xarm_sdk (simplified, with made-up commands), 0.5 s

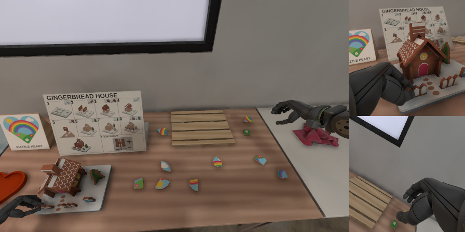R 542 -338 303, 25 29 -92, 95 11 30, 29, tips 12 18 105, 18 61 106, 3 60 105, -10 61 102, -23 62 92. L 229 543 46, 22 -56 -80, -97 -22 -11, 3, tips 13 -29 104, 18 -43 106, 4 -45 104, -10 -39 102, -23 -41 92. Base. Camera 131 7 704, 69 6 -72, 9 -100 0
right.set_servo_cartesian([541.7, -337.9, 302.8, 162.2, -14.2, 101.4])
right.set_gripper_position(311)
right.move_thumb(12.5, 18.4, 104.6)
right.move_index(17.8, 60.7, 105.7)
right.move_middle(3.4, 60.3, 105.0)
right.move_ring(-10.5, 60.7, 102.5)
right.move_little(-23.1, 62.2, 92.2)
left.set_servo_cartesian([229.4, 542.9, 46.2, -172.0, -36.4, -82.1])
left.set_gripper_position(31)
left.move_thumb(12.8, -28.6, 103.9)
left.move_index(17.5, -43.3, 105.8)
left.move_middle(3.6, -44.9, 103.9)
left.move_ring(-10.4, -39.4, 102.3)
left.move_little(-23.2, -40.8, 91.8)
base.move(0.0, 0.0, 0.0)

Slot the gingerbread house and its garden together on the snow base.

right.set_servo_cartesian([541.6, -338.2, 302.7, 162.1, -14.2, 101.4])
right.move_thumb(12.5, 18.5, 104.6)
right.move_middle(3.4, 60.5, 105.0)
right.move_ring(-10.5, 60.8, 102.4)
right.move_little(-23.2, 62.4, 92.2)
left.set_servo_cartesian([230.4, 542.9, 42.9, -172.0, -36.3, -82.1])
left.set_gripper_position(0)
left.move_thumb(14.8, -40.6, 99.8)
left.move_index(17.2, -39.4, 103.4)
left.move_middle(3.9, -40.9, 101.6)
base.move(-0.2, 0.0, 0.0)
